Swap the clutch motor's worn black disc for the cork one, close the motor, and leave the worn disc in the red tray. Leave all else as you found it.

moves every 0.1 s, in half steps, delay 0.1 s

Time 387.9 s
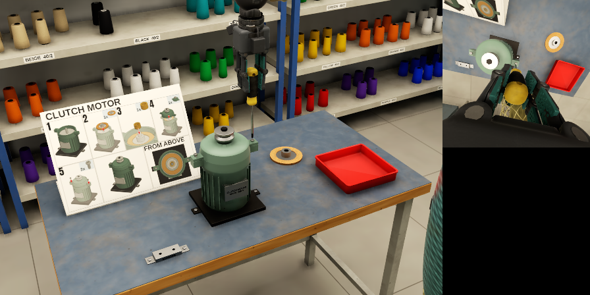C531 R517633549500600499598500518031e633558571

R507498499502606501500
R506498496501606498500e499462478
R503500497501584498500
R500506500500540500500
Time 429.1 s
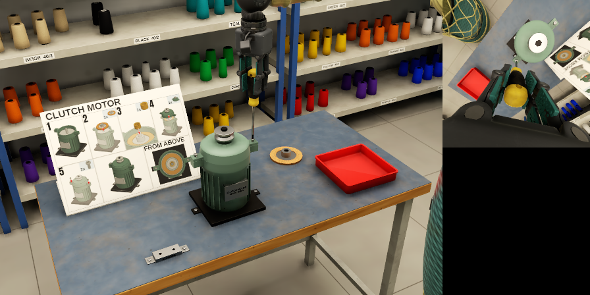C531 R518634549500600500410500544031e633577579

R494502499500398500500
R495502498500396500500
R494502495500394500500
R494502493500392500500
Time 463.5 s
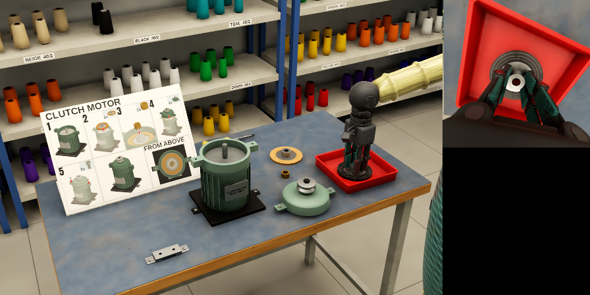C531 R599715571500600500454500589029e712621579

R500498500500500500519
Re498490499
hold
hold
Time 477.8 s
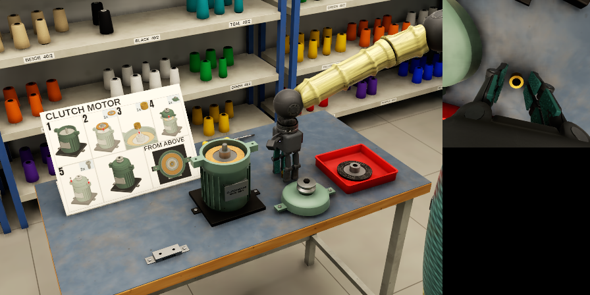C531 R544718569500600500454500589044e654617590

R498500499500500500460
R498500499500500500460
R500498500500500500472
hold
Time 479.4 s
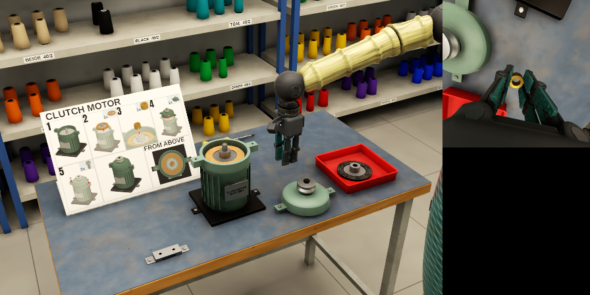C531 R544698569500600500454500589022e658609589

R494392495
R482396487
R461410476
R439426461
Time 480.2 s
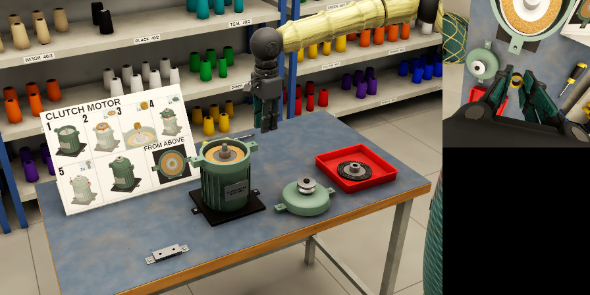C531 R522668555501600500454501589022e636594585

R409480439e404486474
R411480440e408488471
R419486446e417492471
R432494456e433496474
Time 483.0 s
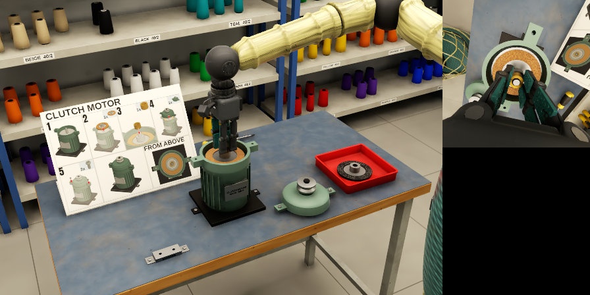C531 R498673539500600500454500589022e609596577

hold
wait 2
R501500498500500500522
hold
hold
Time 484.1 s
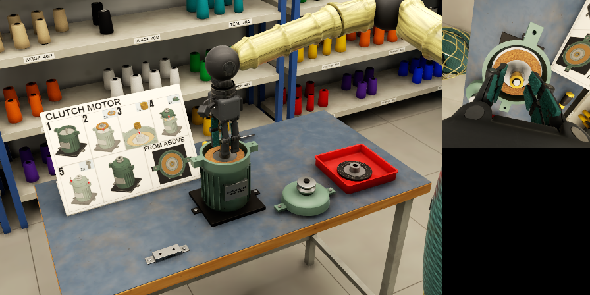C531 R498672539500600500454500589044e610595577

R503442499
R512440497
R546468497
R583504496
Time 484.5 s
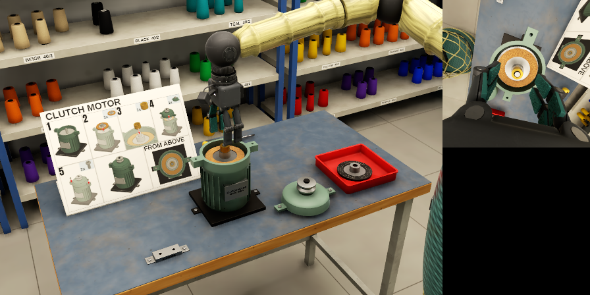C531 R500662538500600500454500589072e614589577

R604524494
R605526495e586512528
R603526492e587516526
R603528492e587516522
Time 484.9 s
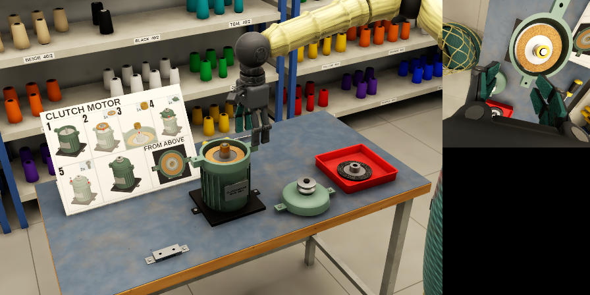C531 R521666537499600500454500589072e633591583

R604528493e587514517
R602532494e587516516
R593546494e577526513
R579564494e563534511
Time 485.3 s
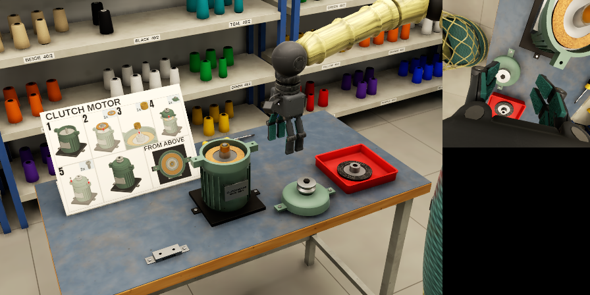C531 R543673536499600500454500589072e652595587

R554578496e538538508
R530580496e513538506
R512568497e496534505
R503544499
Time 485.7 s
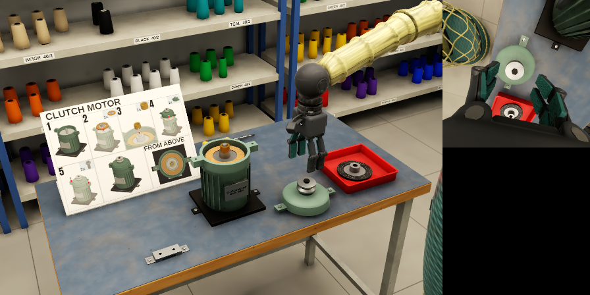C531 R554689535500600500454500589072e657603589

R500522500
hold
hold
hold
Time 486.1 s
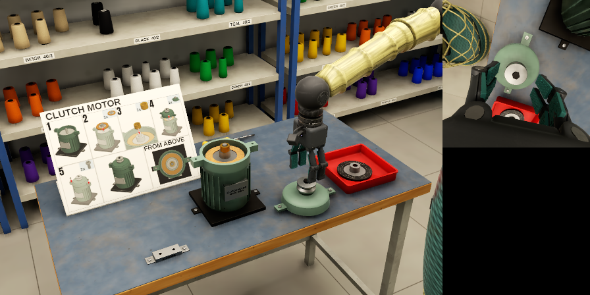C531 R554694535500600500454500589072e656604589

R501516498
R501536498
R500546500
R500544500
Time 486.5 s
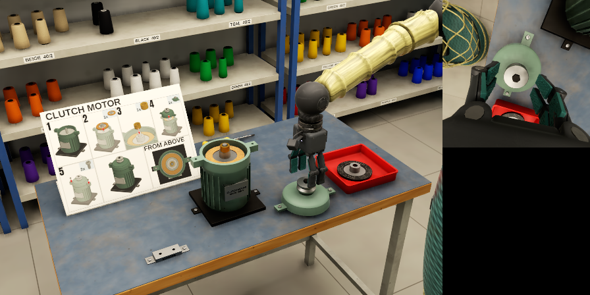C531 R554700535500600500454500589072e655607589

R503540499
R501534498
R500520500
hold
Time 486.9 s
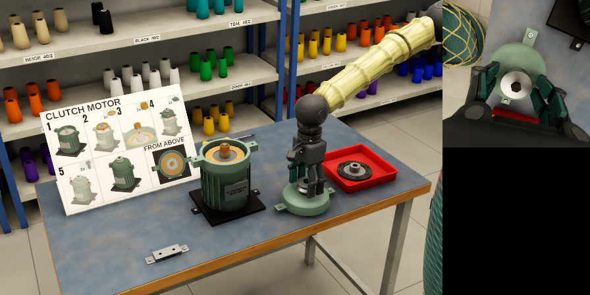C531 R554707535500600500454500589072e653610589

hold
R501498498500500500460
R499500497500500500460
R498500499500500500460
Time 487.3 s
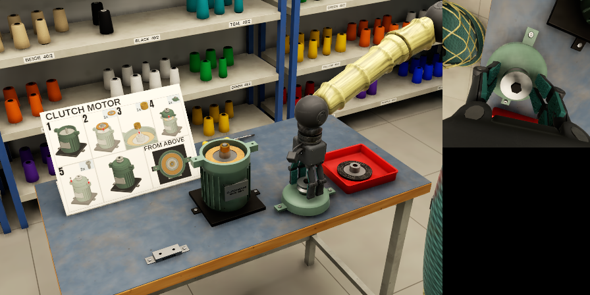C531 R554707535500600500454500589052e653610589

R500500500500500500460
R500500500500500500490
R500500500500500500490
R500500500500500500490
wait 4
R500482500e503496499
R500460500e512488499
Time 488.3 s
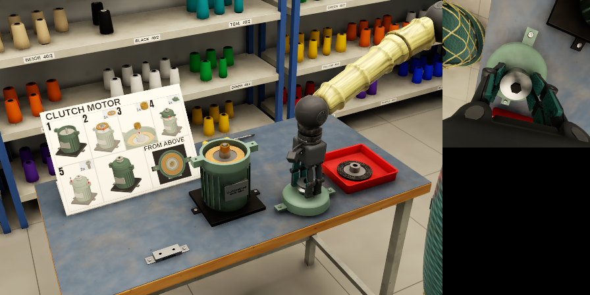C531 R554706535500600500454500589052e654610589

R499430497e512472497
R499404497e516456494
R498390499e519448493
R498390499e519452493
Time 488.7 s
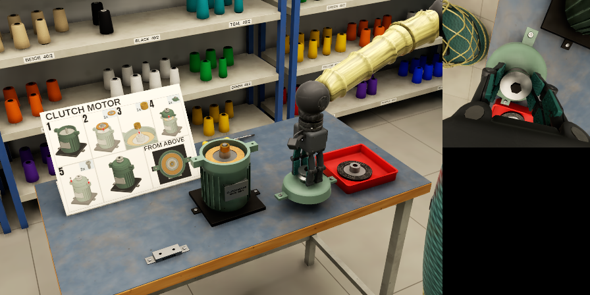C531 R554691535500600500454500589052e658602588

R494388499e510450492
R485390500e498454490
R462402500e476454489
R437416504e449458488
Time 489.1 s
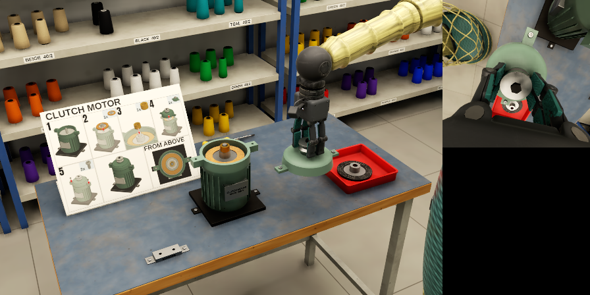C531 R552669535500600499454500589052e657592587

R414436505
R402456504
R397466504
R397468504
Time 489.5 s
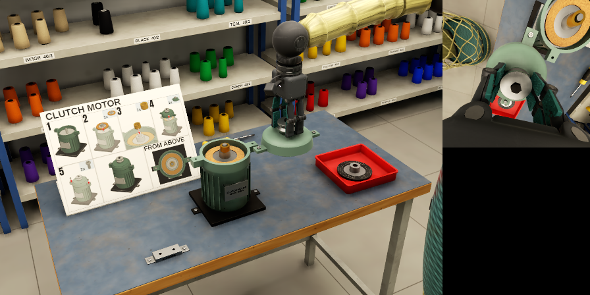C531 R534657536501600499454501589052e640586583

R397470504
R396472506e410492475
R395472505e411498473
R401476505
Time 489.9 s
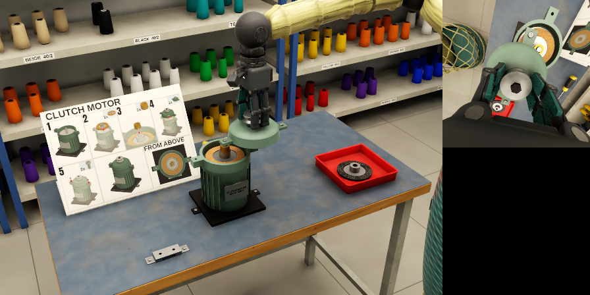C531 R511651538501600499454501589052e620584578

R426500504
R455528502
R482542501
R497540503
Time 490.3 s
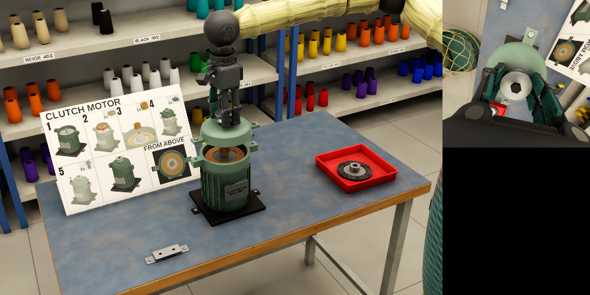C531 R497654538500600500454501589052e610587575

R503536499
R501528498
R501516498
hold
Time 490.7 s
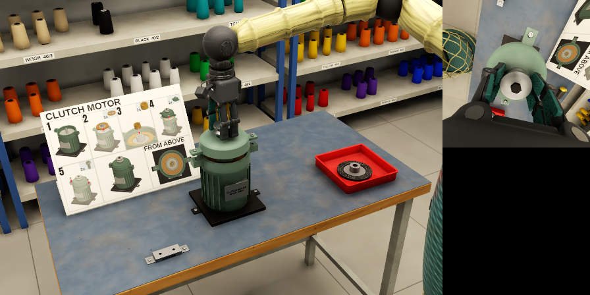C531 R497662538500600500454500589052e610590575

hold
hold
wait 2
R502496501
R502500501
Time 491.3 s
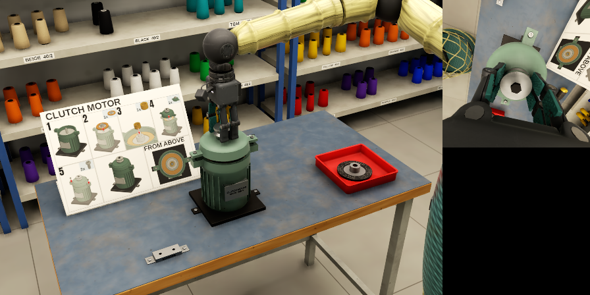C531 R497662539500600500454500589052e610590575

R503504499
R501506498
R501506498
R501506498
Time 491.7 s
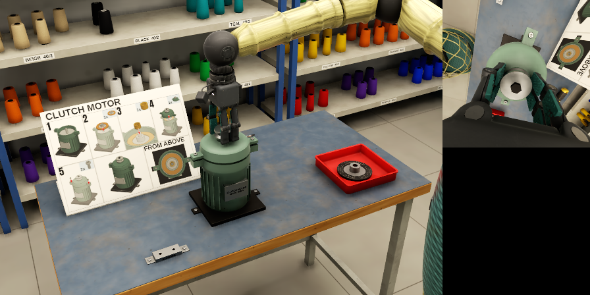C531 R497665539500600500454500589052e610590576

R500506500
R500506500
hold
R500496500
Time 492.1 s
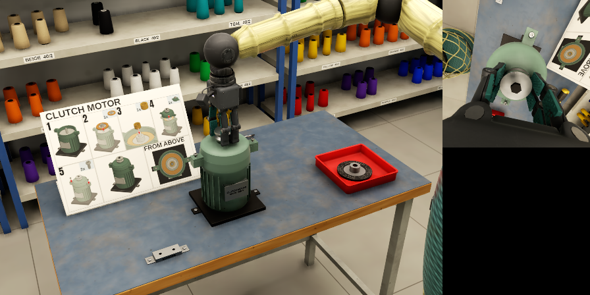C531 R497665539500600500454500589052e610591576

hold
hold
hold
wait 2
R501500498500500500520
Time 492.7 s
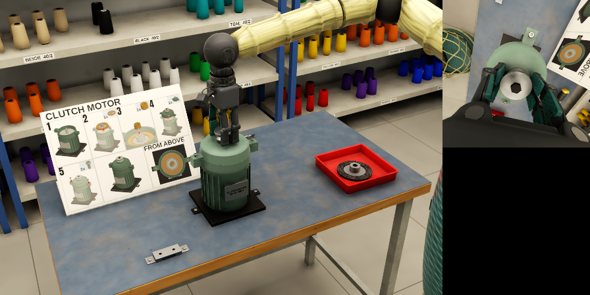C531 R497665539500600500454500589052e610591576

hold
hold
hold
hold
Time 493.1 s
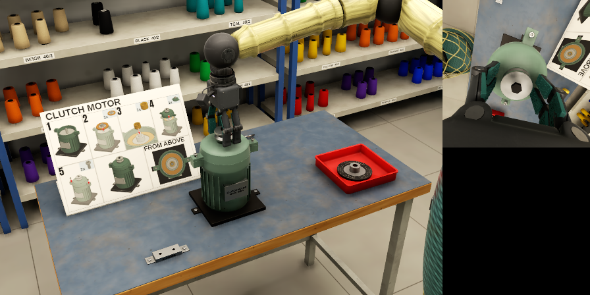C531 R497665539500600500454500589072e610591576

hold
R500480500
R500460500500500500484
R501438498
R498430504
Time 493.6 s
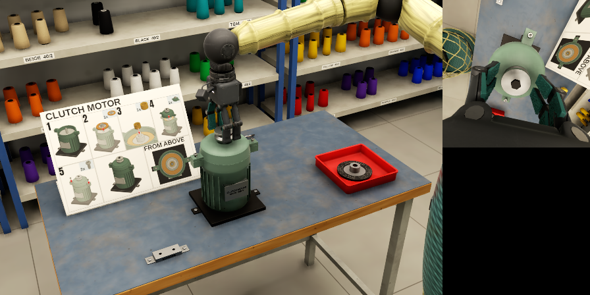C531 R497659539500600500454500589069e611587575

R495442535
R494468566
R495498592
R494522605
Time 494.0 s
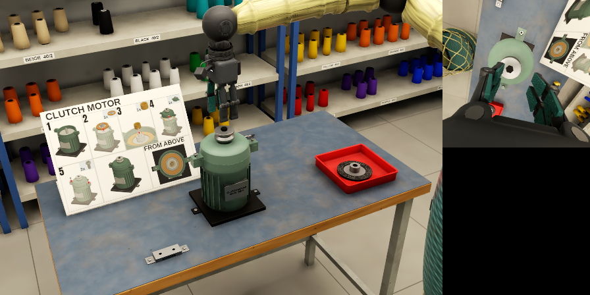C531 R497649548500600499454500589056e613585575

R491532606
R491534606
R491534606
R492534604e495534506
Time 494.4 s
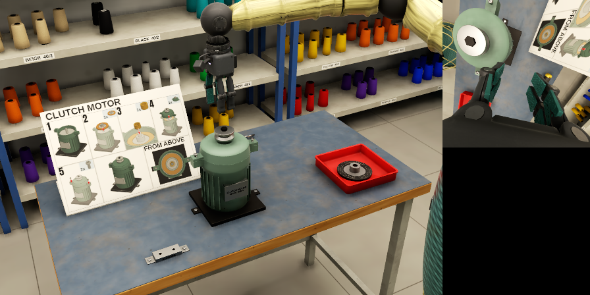C531 R495656572500600499454501589056e614591577

R492534604e491536505
R491532606
R491532606
R490536603
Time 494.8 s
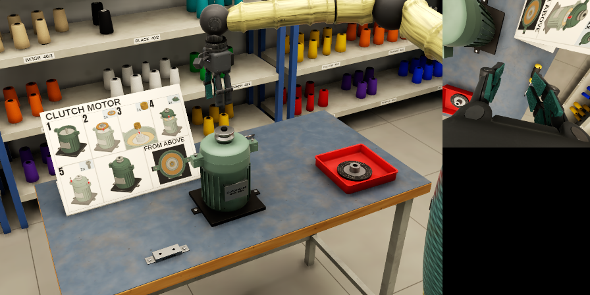C531 R493663595500600499454501589056e611598578

R492550595
R492566584
R494588557
R497602531
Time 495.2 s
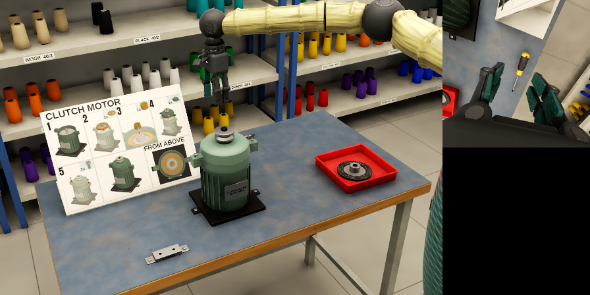C531 R492675615500600499454501589056e604608576

R499606513
R499598502
R499576497
R499550497
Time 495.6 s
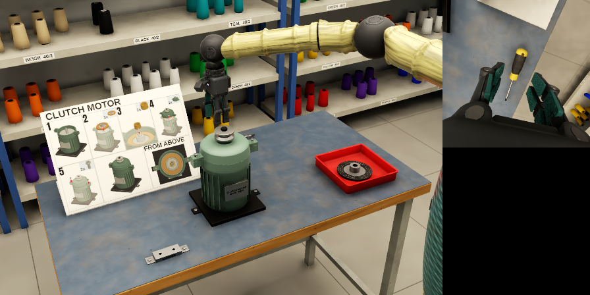C531 R492697618500600499454501589056e601618576

R499522497
hold
hold
R500500500
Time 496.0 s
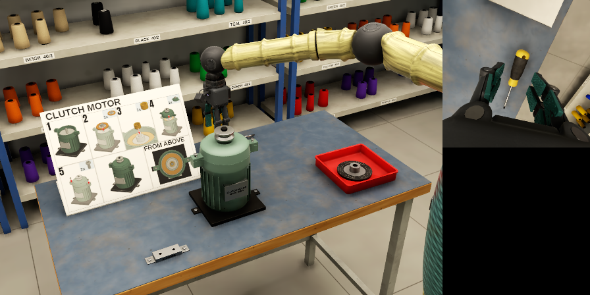C531 R492701617500600500454500589056e601620576

R500502500500500500496
R498516499
R496530500500502500500
R494542499
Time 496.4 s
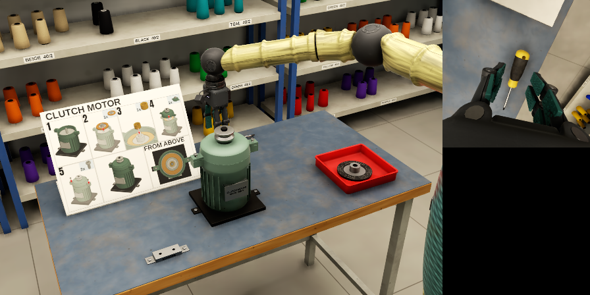C531 R491705617500600499454501589052e600622575

R494546499
R495546498
R498542499
R500536500
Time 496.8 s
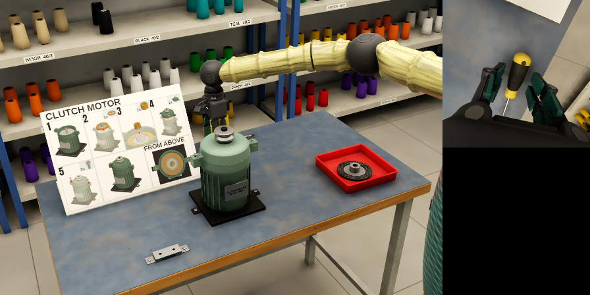C531 R490714617500600499455501589052e597627573

R501530498
R500516500
hold
hold
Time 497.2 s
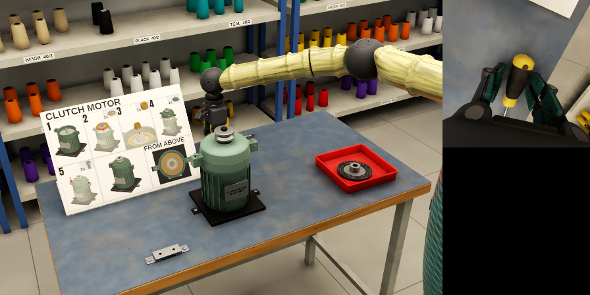C531 R490719618500600499455500589052e597630573

R499500497500500500460
R499500497500500500460
R500498500500500500460
R501500498500500500460
hold
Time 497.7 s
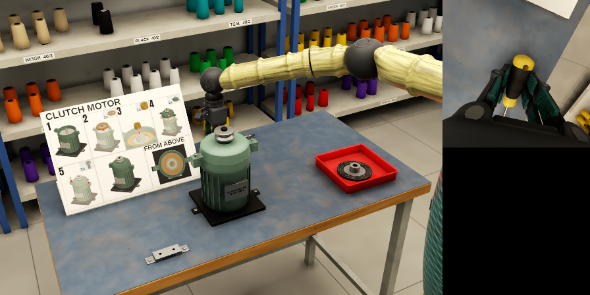C531 R490719617500600500455500589032e597630573

hold
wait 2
R504484502
R509464504
R511440505
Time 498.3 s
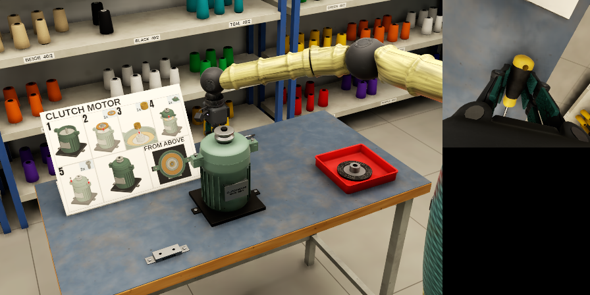C531 R491715618500600500455500589032e599627574

R510428502499502502500
R505412502497502507500
R502400501494500508500
R499390497493500510500
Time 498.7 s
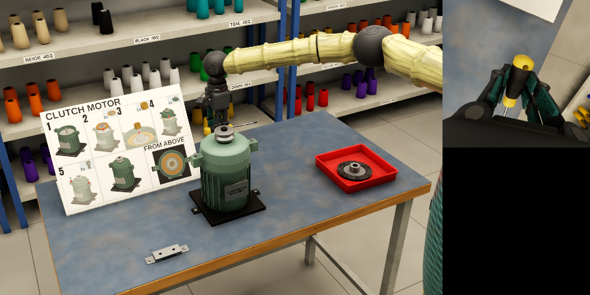C531 R493700619496600498456500590032e605618577

R495390491495500511500
R487396475494500513500
R476406456492500512500
R468426435492502512500
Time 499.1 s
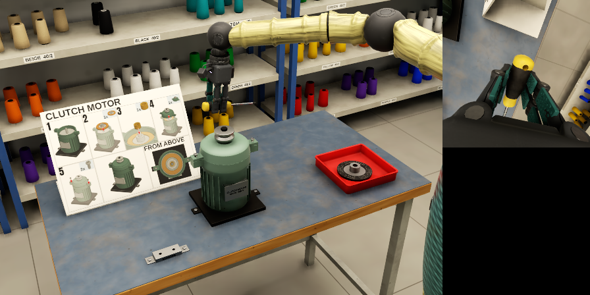C531 R490675613486599493456500590032e611608579

R458442417492502512500
R455454409495500511500
R454460407495500511500e493492497
R453462404492500512500
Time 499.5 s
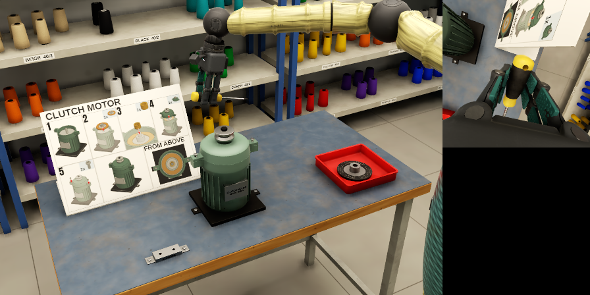C531 R482665597479597490456500590032e611604579

R455464405492500512500
R456462408495500511500
R457462406495500511500
R455460405495500511500
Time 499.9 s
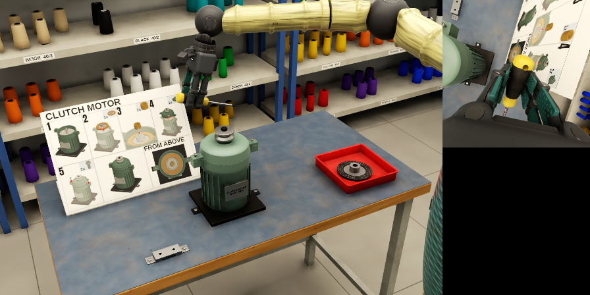C531 R471656574470594486457500590032e608601577

R454460407493500510500
R454462407492502512500
R454464407494502513500
R454462407495500511500
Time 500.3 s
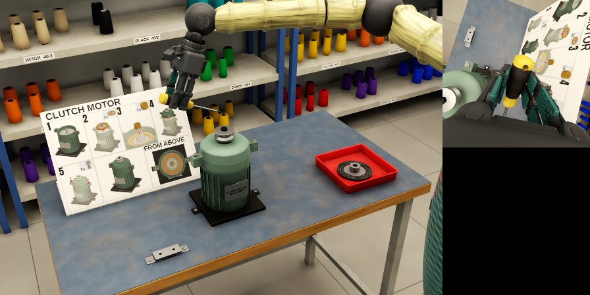C531 R462649557463591482458500591032e602598574

R455460405495500511500
R455460405494500513500
R456462408494500513500
R456462408495500511500
